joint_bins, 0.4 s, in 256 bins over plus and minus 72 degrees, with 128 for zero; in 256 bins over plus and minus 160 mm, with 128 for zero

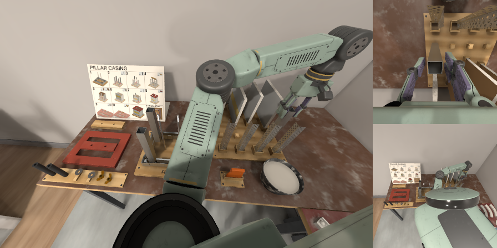R joints 28 112 86 70 70 101 102, 477 -538 186, 0 0 -100, 37 93 0, 46. Torso joints 612. Base. Head -17 47. Camera 232 -24 529, 65 -20 -73, -30 -95 0

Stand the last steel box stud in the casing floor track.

128 128 128 128 128 128 128 31 128 128 128 128 128 128
